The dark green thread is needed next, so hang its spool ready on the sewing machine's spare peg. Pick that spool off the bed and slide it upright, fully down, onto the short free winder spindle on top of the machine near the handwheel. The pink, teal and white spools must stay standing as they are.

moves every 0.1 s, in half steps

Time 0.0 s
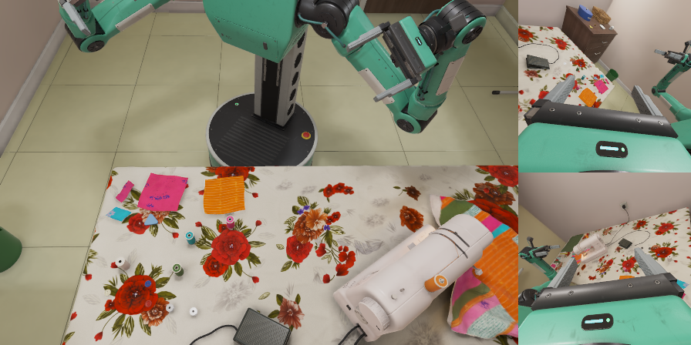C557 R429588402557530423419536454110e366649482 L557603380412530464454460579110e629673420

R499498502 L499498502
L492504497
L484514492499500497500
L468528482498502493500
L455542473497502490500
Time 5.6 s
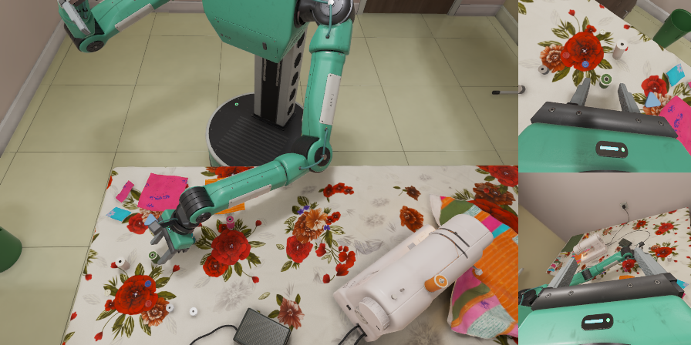C557 R429588402557530423419536454110e366649481 L433712320441574469453500588050e545681386

L475534493
L484526492
L492516497
L498508499
L500502500
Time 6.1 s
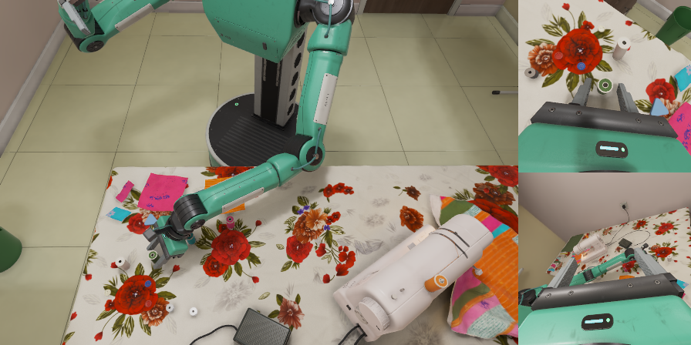C557 R429588402557530423419536454110e366649481 L429717319441574469453500588049e540681387

hold
hold
L500498500500500500469
hold
hold
hold
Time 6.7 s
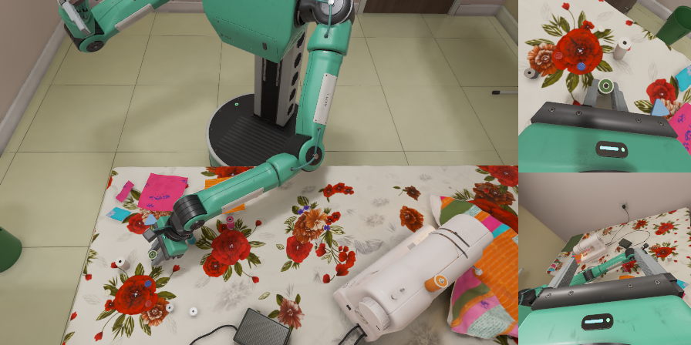C557 R429588402557530423419536454110e366649482 L429717319441574469453500588024e540681387

hold
hold
L504482501500498500492
L508462501
L518444498
L533430493
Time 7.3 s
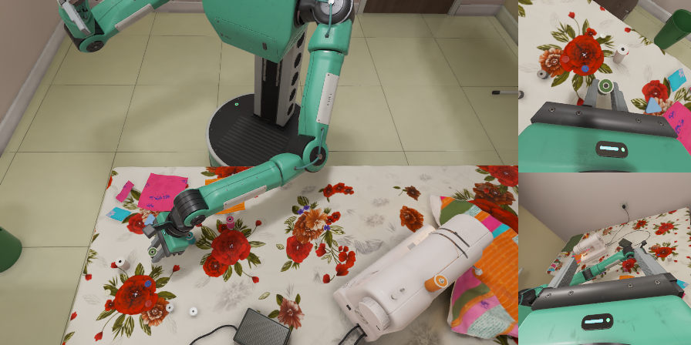C557 R429588402557530423419536454110e366649481 L432709318441574468452500588024e542680385

L549422488499494502500
L565420486500486500500
L576426483500480500500e546494491
L582430481500476500500
L586436481500474500500
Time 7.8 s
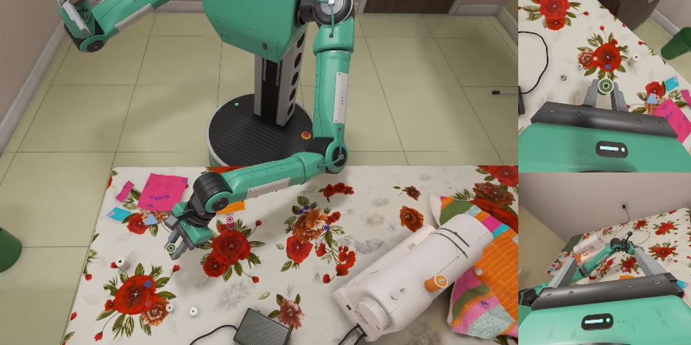C557 R429588402557530423419536454110e366649482 L451689314447574459439500579024e555677382

L589438479500474500500
L591442478500474500500
L593444479500474500500
L596448478500474500500
L598450478500474500500e546488498
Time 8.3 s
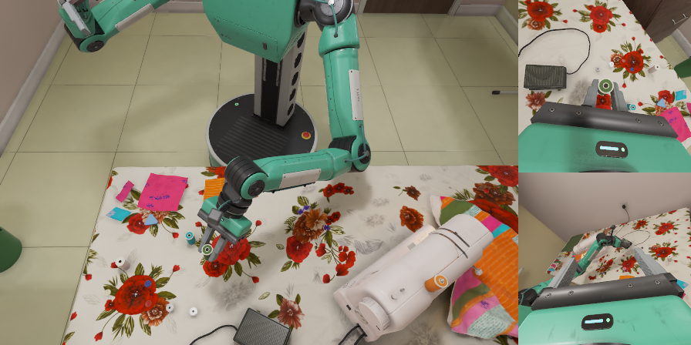C557 R429588402557530423419536454110e366649482 L477674307458574447421500562024e570673380

L598452478500474500500e543488499
L599454479501474498500e545484500
L601458480501474498500
L602458478500474500500
L602460478498474499500
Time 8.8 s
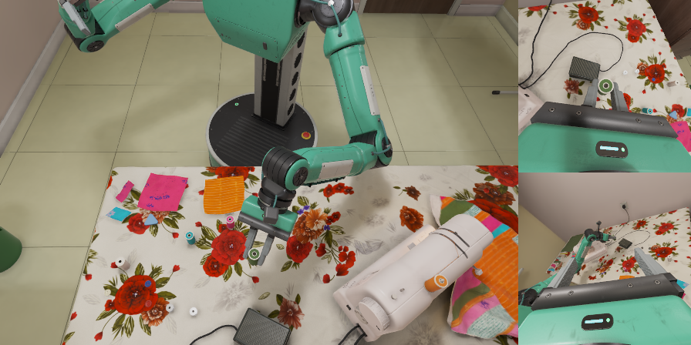C557 R429588402557530423419536454110e366649482 L504663301472574439409499541024e584669380

L604460479498472499500
L603464481500474500500
L603466481500474500500e540482506
L606468479500474500500e538482508
L606470479501474498500e538480508
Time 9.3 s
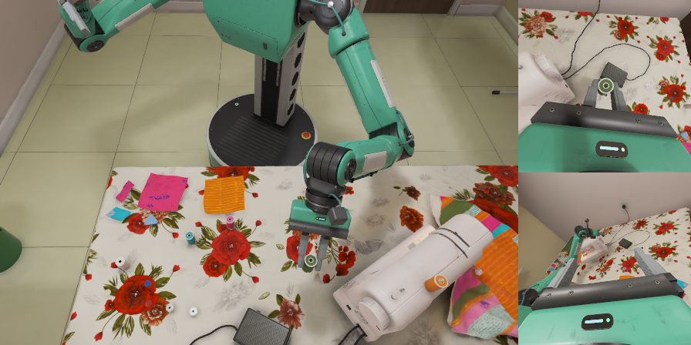C557 R429588402557530423419536454110e366649482 L532654294488574434401499517024e597663382

L608472480501472498500
L606476479498472499500
L607480482498474499500
L607482482500476500500
L596488482500478500500e528486510
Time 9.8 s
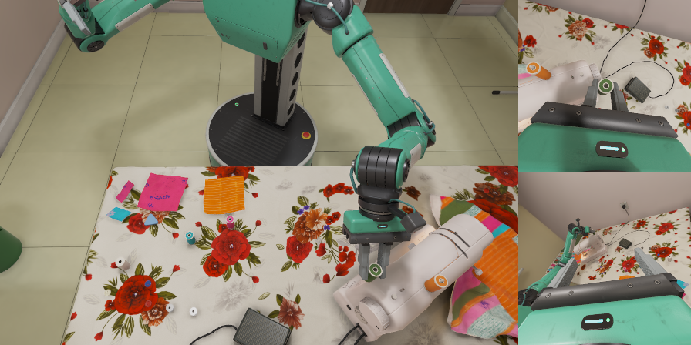C557 R429588402557530423419536454110e366649482 L561649288504574433400499493024e609657386

L582494486500484500500e522492510
L568498489499490497500
L555502490
L539504493500500500500
L527504497
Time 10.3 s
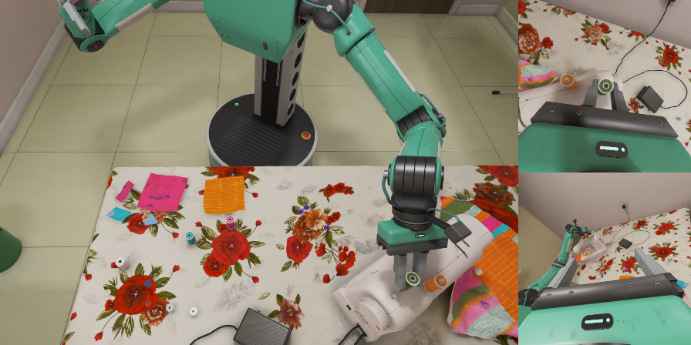C557 R429588402557530423419536454110e366649481 L577650285508574434401500487024e616655389

L518502498
L511502500
hold
L501498503
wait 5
L497496503
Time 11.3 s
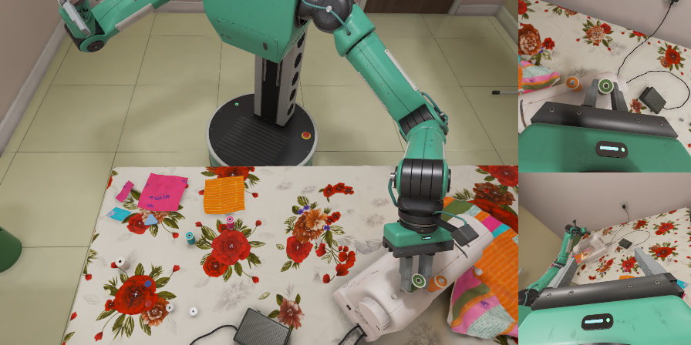C557 R429588402557530423419536454110e366649481 L579651284509574434401500487024e617654390

hold
hold
hold
L499498502
L497502501
L496504500
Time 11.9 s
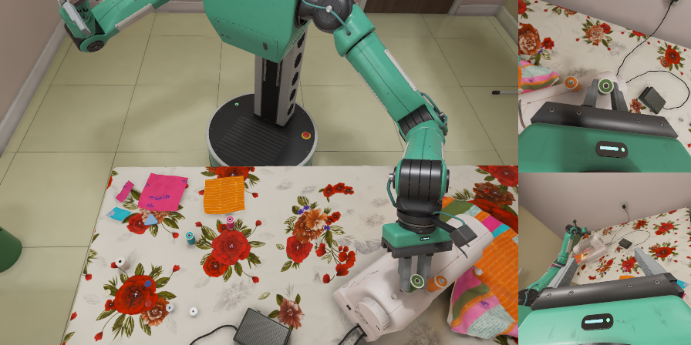C557 R429588402557530423419536454110e366649481 L578651284508574434401500487024e617654390

L497504501499500502500
L497504501
L499504502
L499506502
L499508502
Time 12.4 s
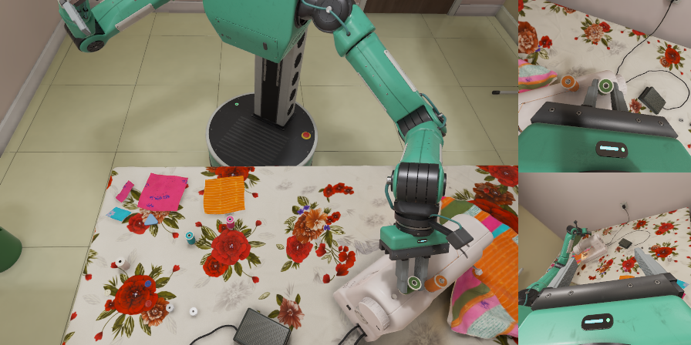C557 R429588402557530423419536454110e366649481 L578654284508574434401499487024e617655391

L499508502
L501508503
L501508503
L499508502
L499506502
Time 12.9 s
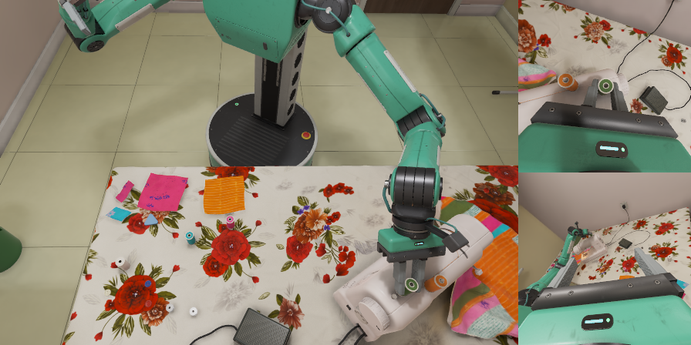C557 R429588402557530423419536454110e366649481 L578657284508574434401499487024e617656392

L499508504
L499508504
L499508502
L499506502
L499498502
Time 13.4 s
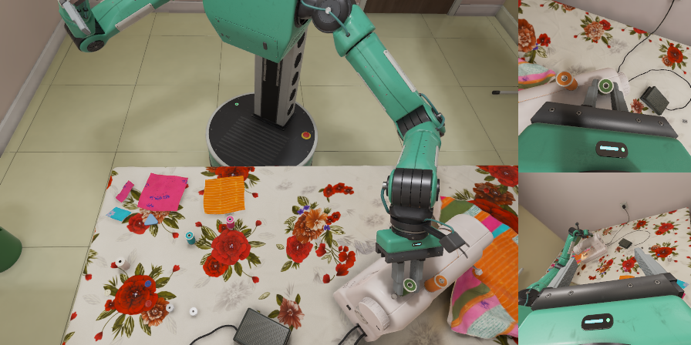C557 R429588402557530423419536454110e366649481 L578658284508574433401499487024e618657392

hold
hold
hold
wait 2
L499498502500500500517
hold
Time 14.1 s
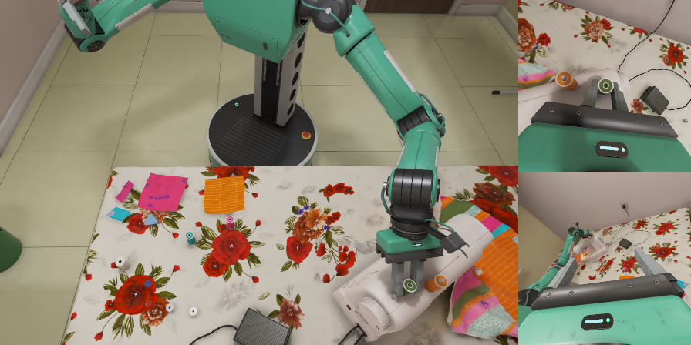C557 R429588402557530423419536454110e366649481 L578658284508574434401499487036e618657392

hold
hold
L500494504
L500488511
L498480518
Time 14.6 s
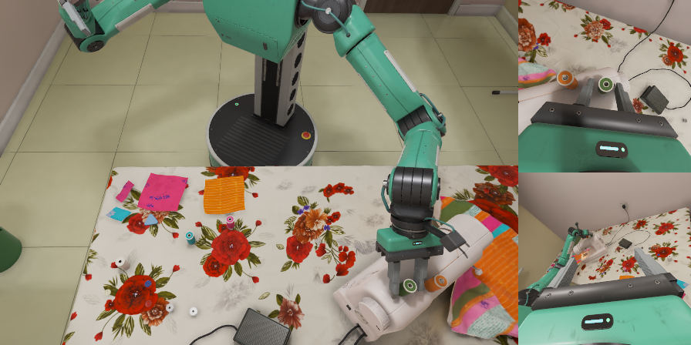C557 R429588401557530423419536454110e366649481 L578657285508574434401499487041e618657392

L496464528
L495450537
L493430547
L493416555
L493416553
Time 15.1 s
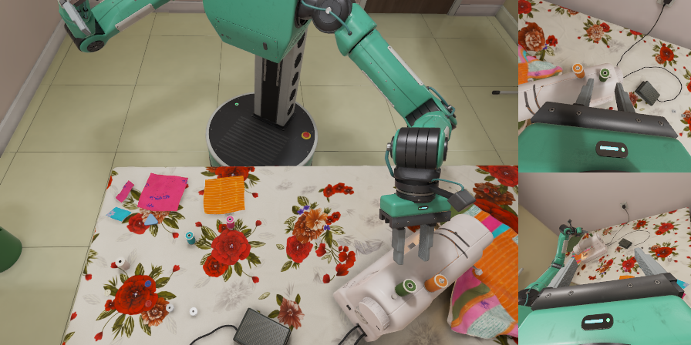C557 R429588402557530423419536454110e366649481 L576641296508574433401499487041e622651393

L495428543e518454496
L495446530e518458498
L499464521
L498480512
hold
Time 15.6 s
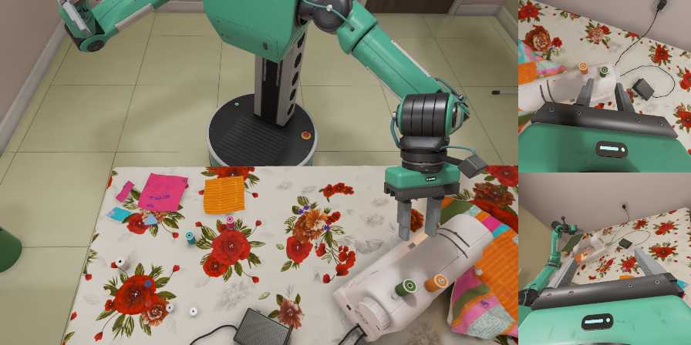C557 R429588402557530423419536454110e366649481 L576630302508574434401499487041e625643392

hold
hold
hold
hold
hold
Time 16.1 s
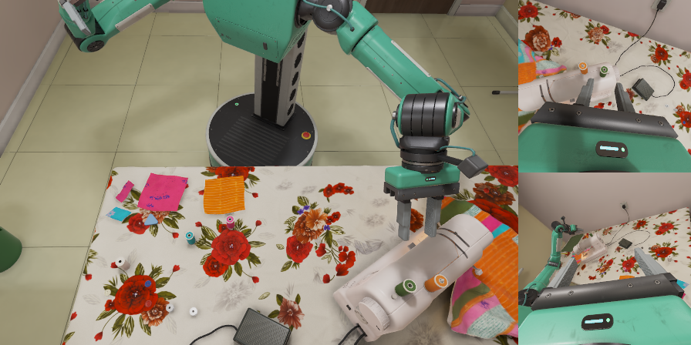C557 R429588402557530423419536454110e366649481 L576630302508574434401499487041e625643392

hold
hold
hold
hold
hold
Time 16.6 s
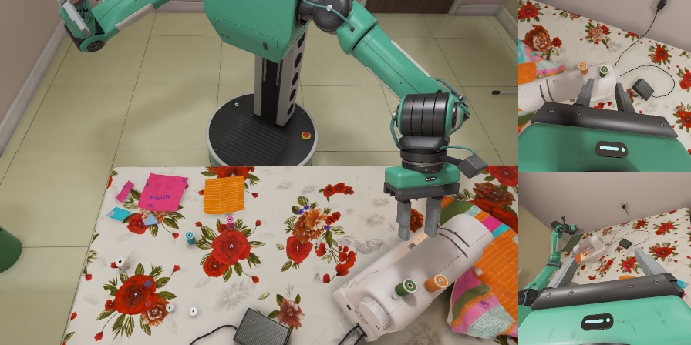C557 R429588402557530423419536454110e366649481 L576630302508574434401499487041e625643392

done
